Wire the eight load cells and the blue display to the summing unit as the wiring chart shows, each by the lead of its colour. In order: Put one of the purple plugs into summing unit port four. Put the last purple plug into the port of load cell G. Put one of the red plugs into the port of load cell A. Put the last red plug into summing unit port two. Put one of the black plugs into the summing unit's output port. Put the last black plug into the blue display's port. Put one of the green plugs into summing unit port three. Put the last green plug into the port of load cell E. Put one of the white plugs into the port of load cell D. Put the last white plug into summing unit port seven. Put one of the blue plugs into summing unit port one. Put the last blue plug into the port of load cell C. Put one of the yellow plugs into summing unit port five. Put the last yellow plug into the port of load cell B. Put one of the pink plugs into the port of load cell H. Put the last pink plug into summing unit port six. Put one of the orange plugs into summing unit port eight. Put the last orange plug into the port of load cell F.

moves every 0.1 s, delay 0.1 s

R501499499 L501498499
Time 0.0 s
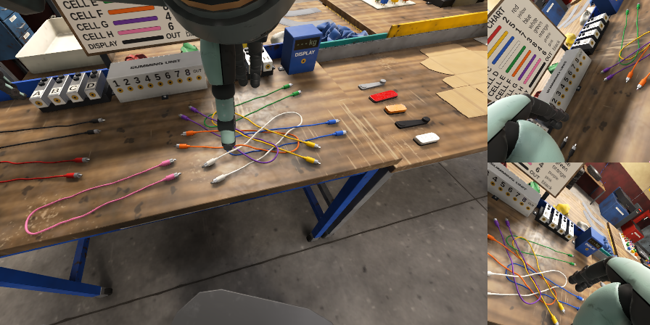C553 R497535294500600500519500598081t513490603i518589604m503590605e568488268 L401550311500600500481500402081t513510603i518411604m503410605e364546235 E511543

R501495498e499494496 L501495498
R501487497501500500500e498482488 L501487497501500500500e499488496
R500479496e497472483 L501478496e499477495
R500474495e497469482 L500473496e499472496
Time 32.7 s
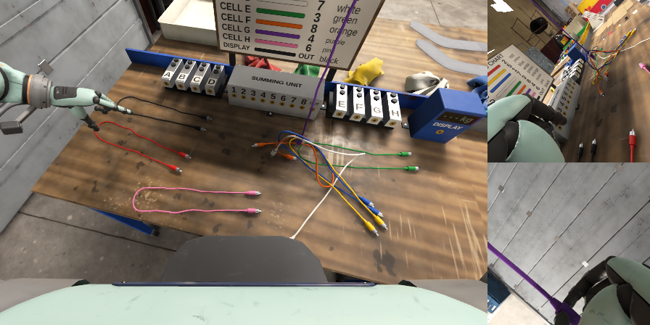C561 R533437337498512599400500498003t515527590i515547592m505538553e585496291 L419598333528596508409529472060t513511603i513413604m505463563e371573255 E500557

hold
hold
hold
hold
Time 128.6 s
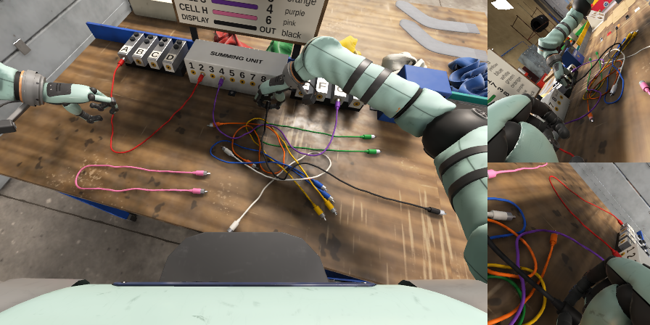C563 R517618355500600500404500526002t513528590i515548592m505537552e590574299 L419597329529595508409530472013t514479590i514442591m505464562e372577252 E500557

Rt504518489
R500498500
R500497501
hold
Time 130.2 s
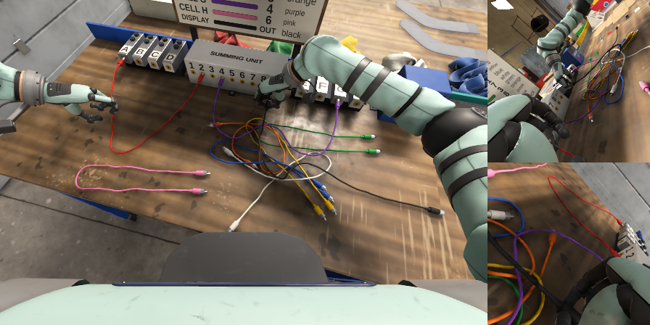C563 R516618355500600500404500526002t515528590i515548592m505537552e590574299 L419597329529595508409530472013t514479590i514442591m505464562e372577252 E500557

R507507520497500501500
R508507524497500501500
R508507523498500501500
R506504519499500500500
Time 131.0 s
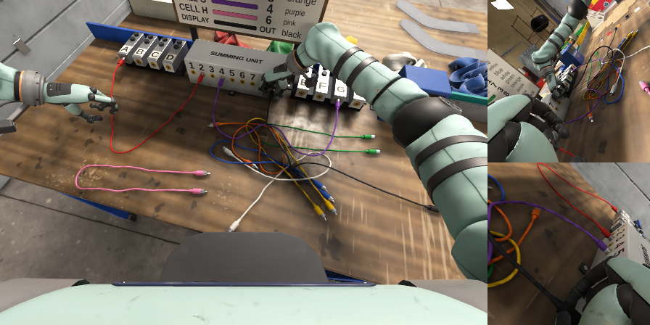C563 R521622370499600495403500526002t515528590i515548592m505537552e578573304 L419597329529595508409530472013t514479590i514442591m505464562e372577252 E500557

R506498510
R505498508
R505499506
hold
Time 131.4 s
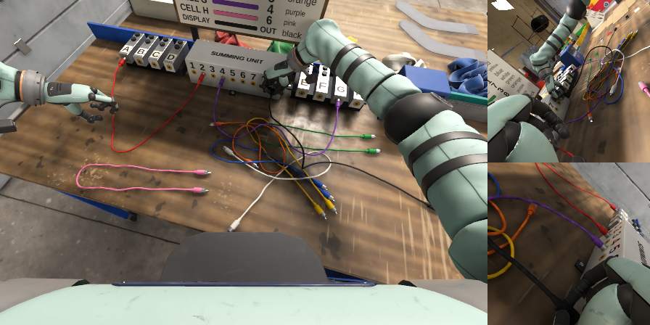C563 R522622374499600495403500526002t517528590i515548592m505537552e574572306 L420598330529595509409530472013t514479590i514442591m505464562e373577253 E500557

hold
hold
hold
hold
hold
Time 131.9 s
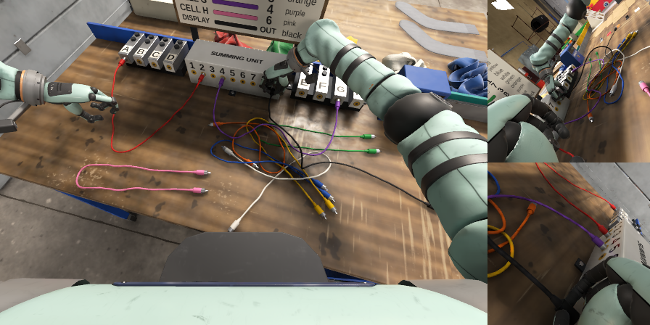C563 R522622374499600495403500526002t517528590i515548592m505537552e574572306 L420597330529595509409530472013t514479590i514442591m505464562e373577253 E500557

hold
hold
hold
hold
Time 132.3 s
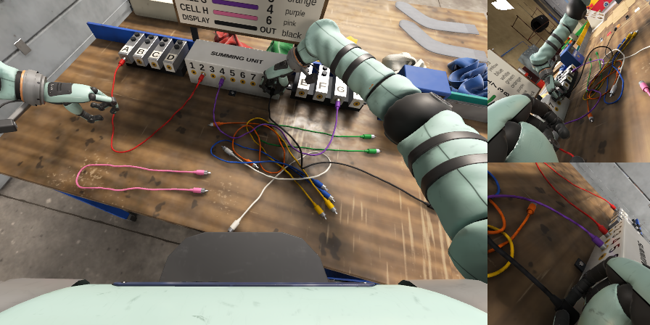C563 R522622374499600495403500526002t517528590i515548592m505537552e574572306 L420597330529595509409530472013t514479590i514442591m505464562e373577253 E500557

hold
R503498499
R502498496
R502499496t501518491i505480484
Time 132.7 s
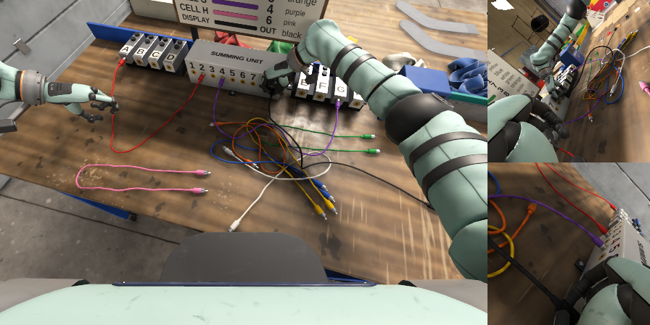C563 R522622373499600496403500526002t516528590i515548592m505537552e575572305 L420598330529595508409530472013t514479590i514442591m505464562e373577252 E500557

R502498496
hold
hold
hold
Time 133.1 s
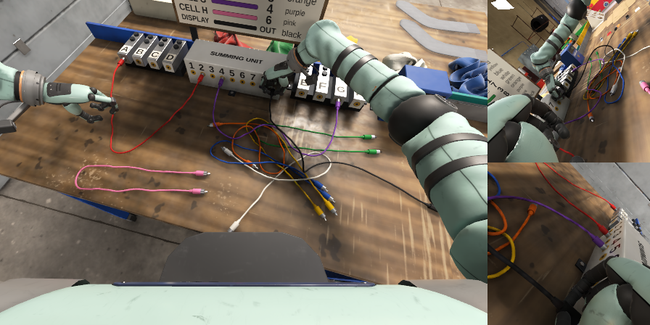C563 R521622372499600495404500526002t515528590i515548592m505537552e576572304 L420598329529595508409530472013t514479590i514442591m505464562e372577251 E500557

hold
hold
hold
hold
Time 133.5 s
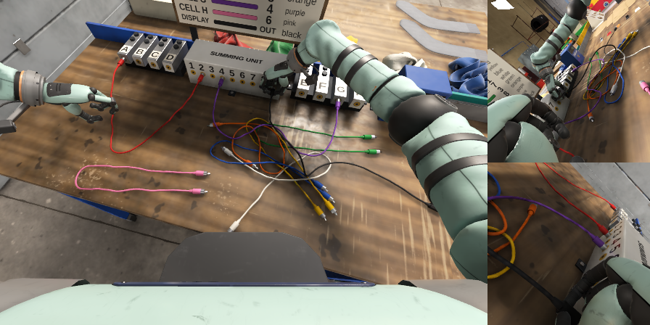C563 R521622372499600495404500526002t515528590i515548592m505537552e576572304 L420598329529595508409530472013t514479590i514442591m505464562e372577251 E500557

hold
hold
hold
hold
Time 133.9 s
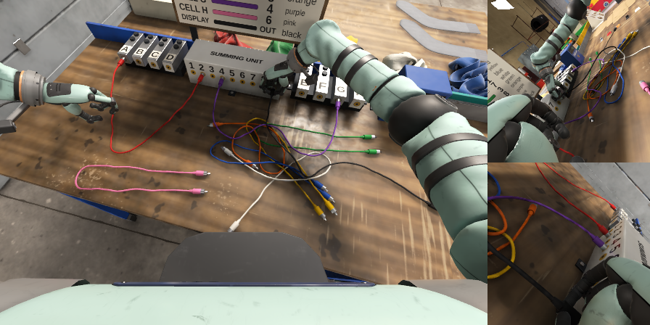C563 R521622372499600495404500526002t515528590i515548592m505537552e576572304 L420598329529595508409530472013t514479590i514442591m505464562e372577251 E500557

hold
hold
hold
hold
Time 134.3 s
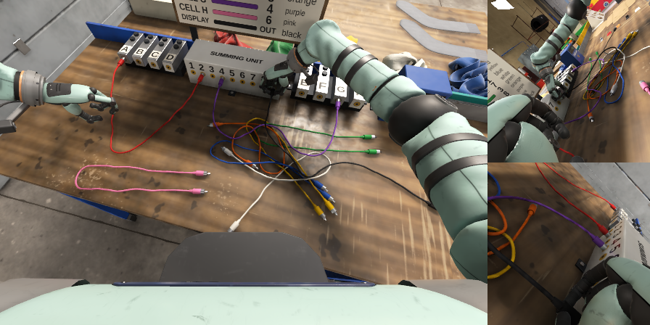C563 R521622372499600495404500526002t515528590i515548592m505537552e576572304 L420598329529595508409530472013t514479590i514442591m505464562e372577251 E500557

Rt502512494i503486490
Rt501503499i501496498
Rt500499500i500501500
R501499498t500498500
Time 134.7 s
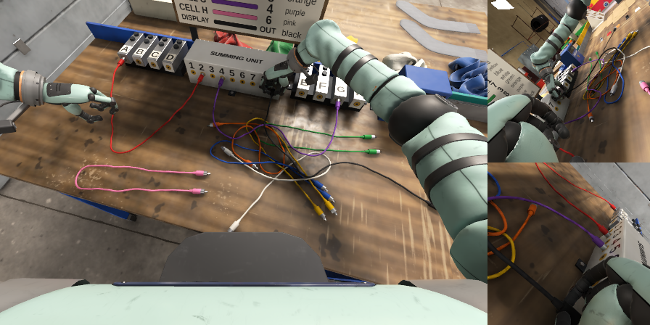C563 R521622372499600495404500526003t515528590i516549592m505537552e576572304 L420597329529595508409530472013t514479590i514442591m505464562e372577251 E500557

Rt500498500i500502500
Rt500497500i500502499
Rt500496500i499504499
hold
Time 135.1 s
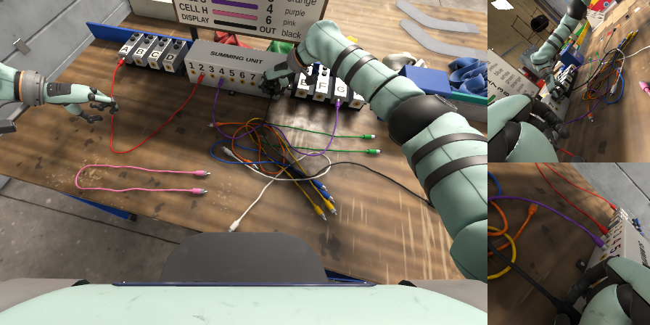C563 R521622372499600495404500526007t514525590i515551592m505537552e576572305 L419597329529595508409530472013t514479590i514442591m505464562e372577252 E500557

Rt500499500i499504500m500500502
Rt500501500i500502500m500500505
R501495497m500498506
R499484493m500499506
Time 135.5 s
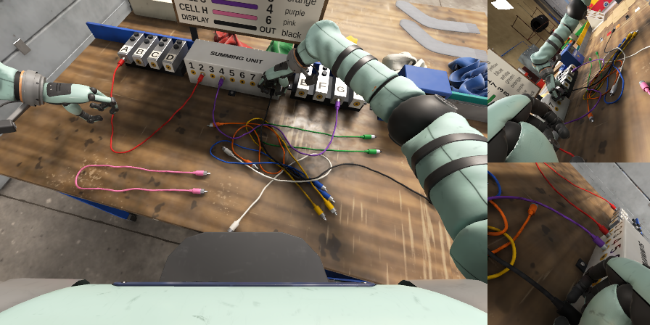C563 R521622372499600495404500526010t514524590i514555592m505537555e576572305 L419597329529595508409530472013t514479590i514442591m505464562e372577252 E500557

R498474485501500500500t500497500i500503500m500500505
R498470472503500500500m500501504
R505472462504500501500
R524479462503501504500
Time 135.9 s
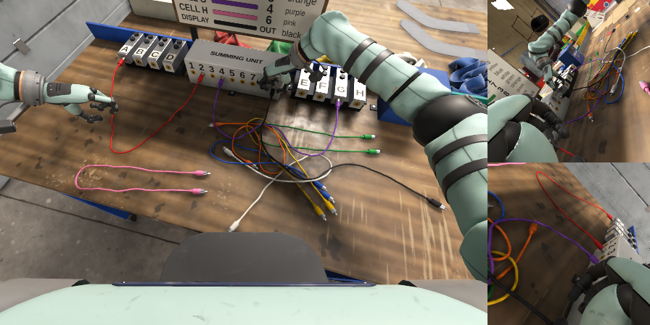C563 R521612363500600499404500527013t514522590i515558592m505537561e585570302 L420598329529595508409530472013t514479590i514442591m505464562e372577251 E500557

R542484467502501506500
R551487471501500507500
R552489473501500508500
R552490473501500508500
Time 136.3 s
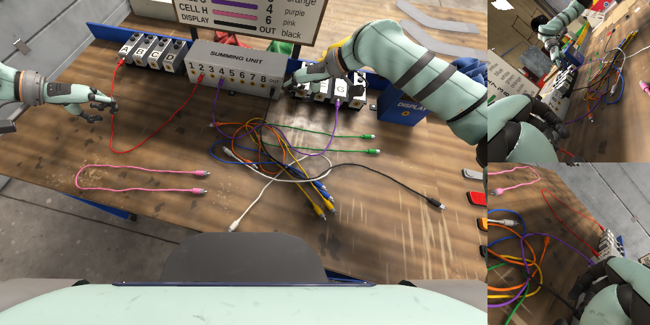C563 R538605350491600504404490528014t514521590i515558592m505537562e606570289 L419597329529595508409530472013t514479590i514442591m505464562e372577252 E500557

R553489474501500507500
R553489474500500507500
R552490474501501507500
R551490474501501507500
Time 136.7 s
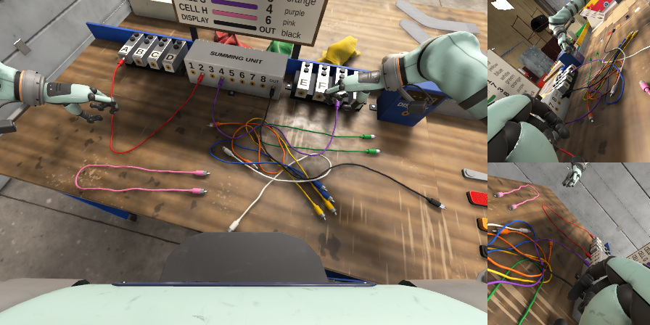C563 R560601339480598506406479528014t514521590i515558592m505537562e623567270 L419597329529595508409530472013t514479590i514442591m505464562e372577252 E500557

R547490476501500506500
R537492481501500505500
R526494488e507490482
R513497494500500501500e503493493
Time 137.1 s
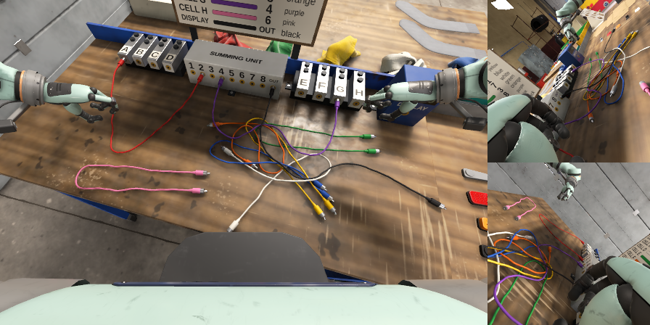C563 R577597330472596509409471528014t514521590i515558592m505537562e630562254 L419597329528595509409530472013t514479590i514442591m505464562e372577252 E500557

hold
hold
hold
hold
hold
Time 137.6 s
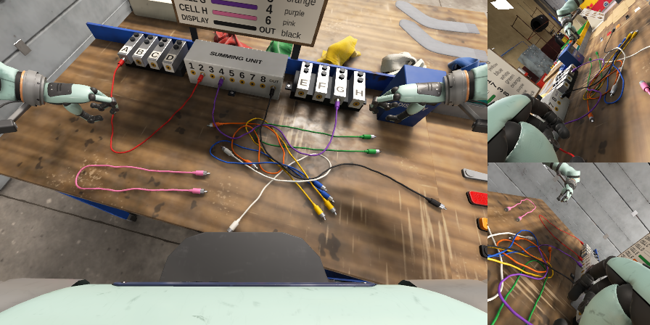C563 R579597330472596509409471528014t514521590i515558592m505537562e631560252 L419598329528595508409530472013t514479590i514442591m505464562e372577252 E500557

R500499498
hold
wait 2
B498496493
B494488479
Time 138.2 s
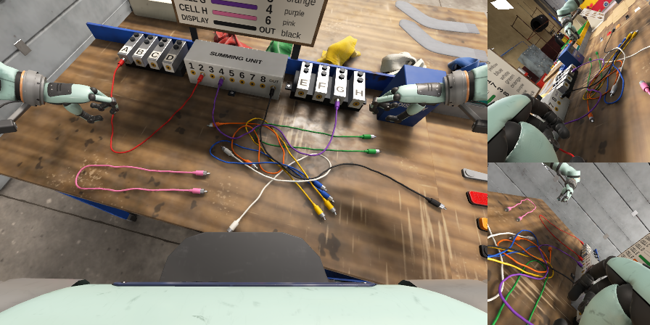C563 R579597329472596509409471528014t514521590i515558592m505537562e631560251 L419598329528595508409530472013t514479590i514442591m505464562e372577252 E500557

B490478462
R506500496500500501500 B486471448
B483467441
B483468442
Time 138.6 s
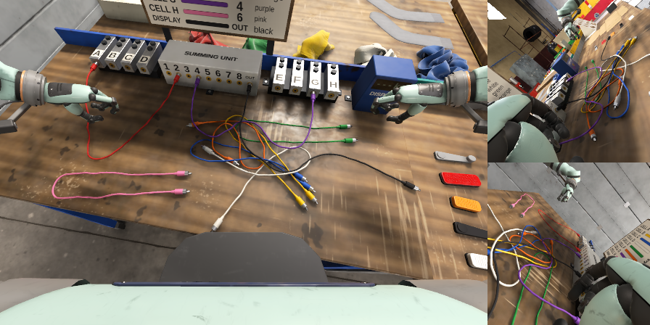C563 R580597329472596509409471528014t514521590i515558592m505537562e633560250 L420598329529595508409530472013t514479590i514442591m505464562e373577251 E500557

B486472449
B490479462
B494489480
hold
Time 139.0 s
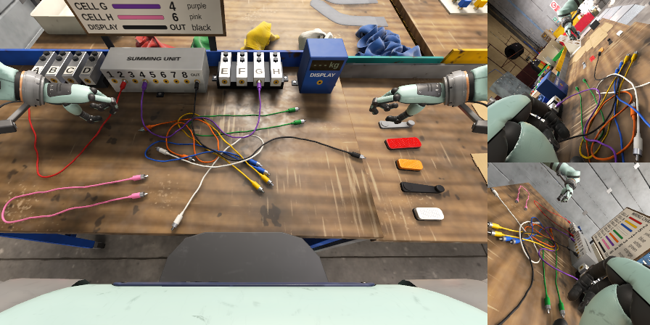C563 R578598330471595509409470528014t514521590i515558592m505537562e629560252 L418597330528596509408529472013t514479590i514442591m505464562e370577253 E500557

hold
hold
hold
hold
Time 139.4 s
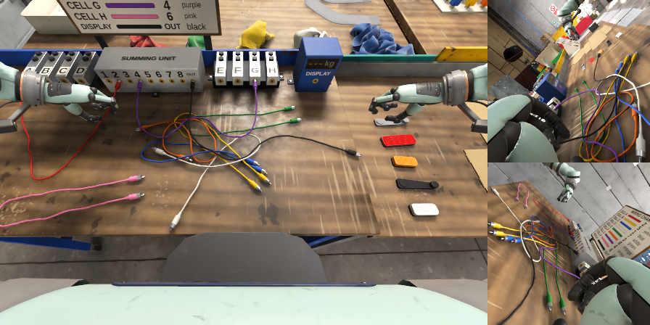C563 R579597329472596508409471528014t514521590i515558592m505537562e632560251 L420598330529595508409530472013t514479590i514442591m505464562e373577252 E500557

hold
hold
hold
hold
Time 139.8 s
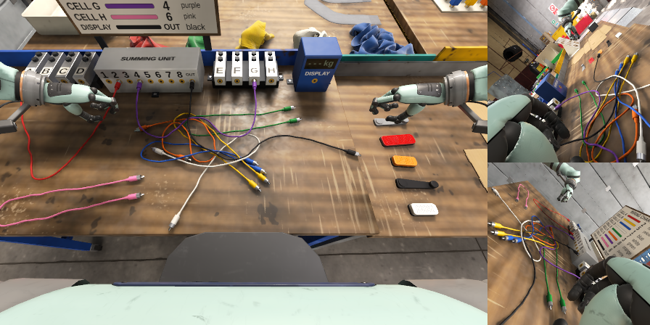C563 R579598329472596509409470528014t514521590i515558592m505537562e631560251 L419597330528596509409530472013t514479590i514442591m505464562e371577252 E500557

hold
R500499498
R499501495497501499500
R498504492493502496500e500501500
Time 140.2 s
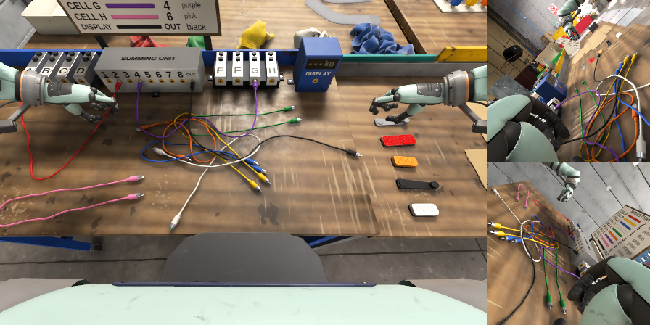C563 R579598329472596509409471528014t514521590i515558592m505537562e632560251 L419598329528595508409530472013t514479590i514442591m505464562e372577252 E500557

R496508488489503494500e499504502
R495511485486506492500e499504501
R496512483484509489500e499502501
R497514481483512487500e499502501
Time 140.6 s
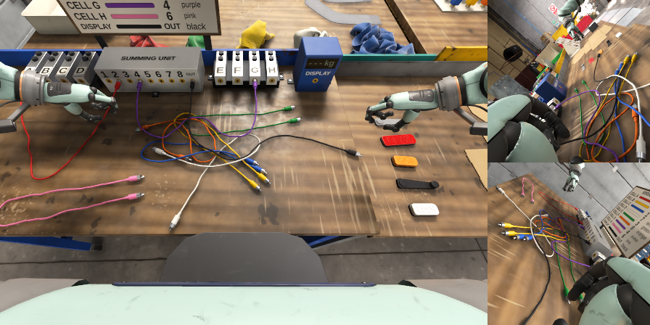C563 R578601324480598495409484537014t514521590i515558592m505537562e631561251 L419597329528596508409530472013t514479590i514442591m505464562e372577252 E500557

R498514481483516484500e499503502
R500514482484520482500e499504502
R501512485487524481500e499504502
R501509489491527481500e499504502
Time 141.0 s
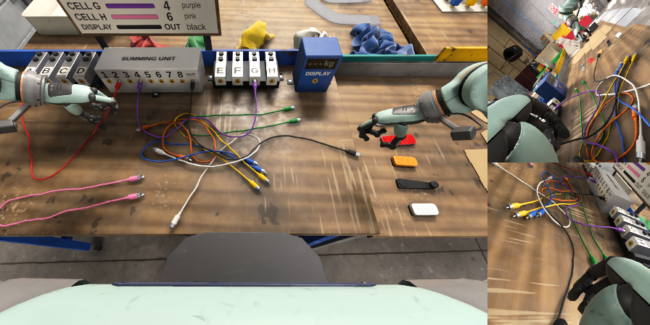C563 R578608316499596472420516558014t514521590i515558592m505537562e631562251 L419598329528596508409530472013t514479590i514442591m505464562e372577252 E500557

R502506493496530482500e499503502
R502503497502532484500e499503501
R502500501507533487500e499504501
R501496504511533490500e499504501
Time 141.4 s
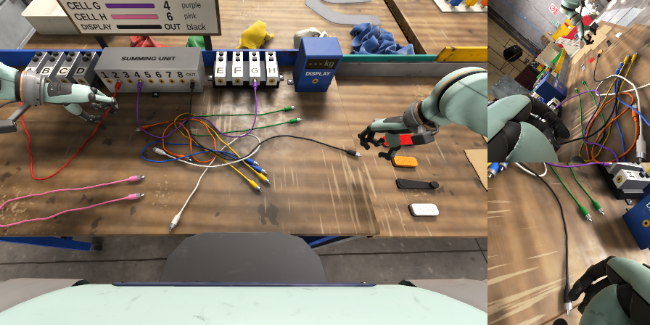C563 R579612313510593463460537584014t514521590i515558592m505537562e631563252 L419598330528595508409530472013t514479590i514442591m505464562e372577252 E500557

R500493507514531494500e499504501
R499490508516528497500e499503501
R498488507516524499500e499503501
R498487507516520501500
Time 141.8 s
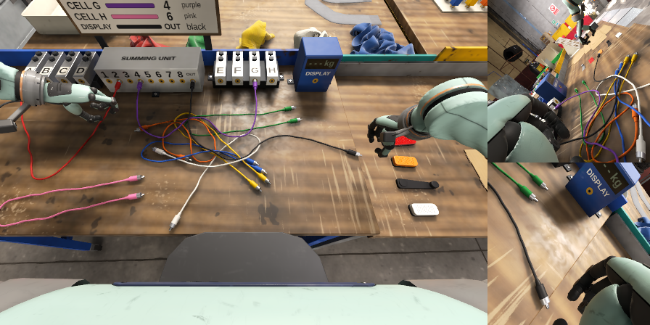C563 R579610316506597478507521597014t514521590i515558592m505537562e631564252 L419598329528595508409530472013t514479590i514442591m505464562e372577252 E500557

R499489506514515502500
R499491503510511502500
R499494501506506501500
R500497500
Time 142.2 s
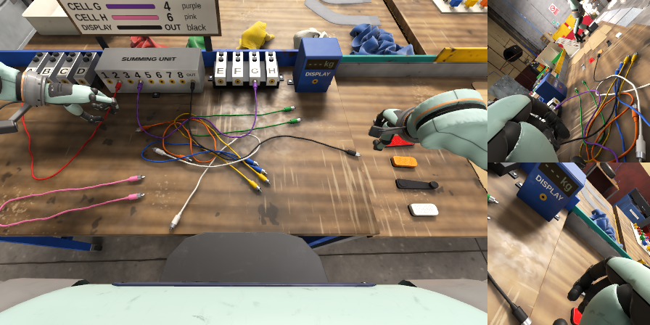C563 R578606320500600498530502595014t514521590i515558592m505537562e630566252 L419598330528595508409530472013t514479590i514442591m505464562e372577252 E500557

hold
hold
R499509501500501499500
R499521504499503498500
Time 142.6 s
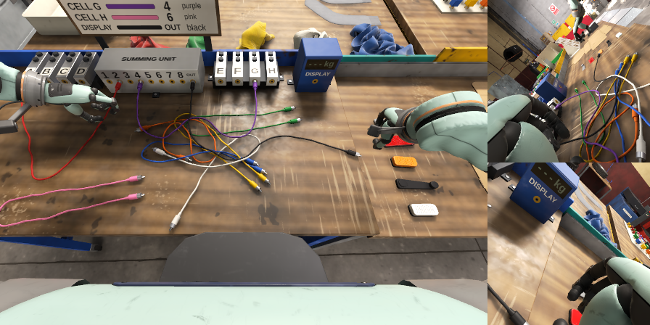C563 R578606320501600500532500595014t514521590i515558592m505537562e630566252 L419598330528595508409530472013t514479590i514442591m505464562e372577252 E500557

R499530506499503496500
R498534507499503495500
R498534506498503496500
R498532504498503497500
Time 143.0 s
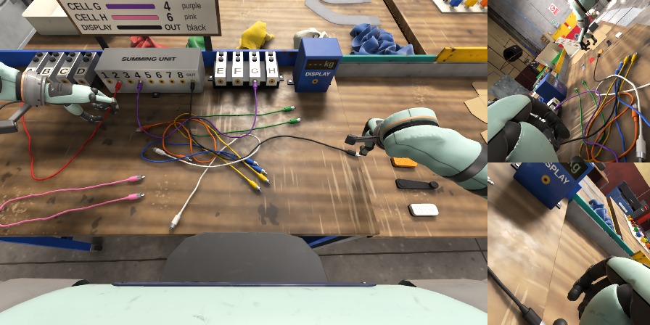C563 R578620323506600497537500593014t514521590i515558592m505537562e626576255 L419598330528596508409530472013t514479590i514442591m505464562e372577252 E500557

R499525502500502497500
R499518501
R500514500
R501512499500500500500
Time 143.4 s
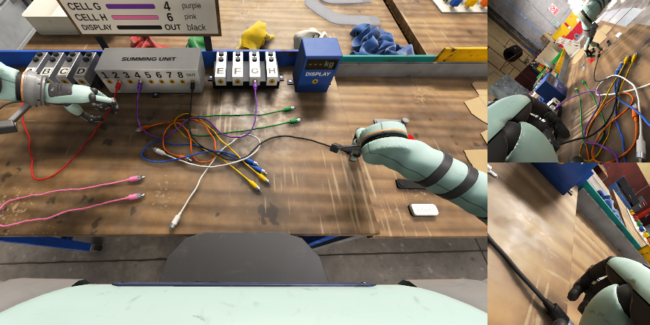C563 R577630325509599496539500592014t514521590i515558592m505537562e622584256 L419598330528595508409530472013t514479590i514442591m505464562e372577252 E500557

R500507499
hold
hold
Rt500502500i500497500
Rt500505500i500495500
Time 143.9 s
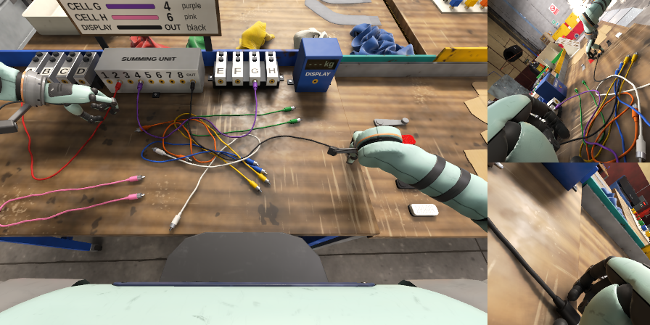C563 R577633325509599496539500592014t514521590i515558592m505537562e621586255 L419598330528595508409530472013t514479590i514442591m505464562e372577252 E500557

Ri500495500
Ri500495500
Ri500495500
Rt500501500i500495500
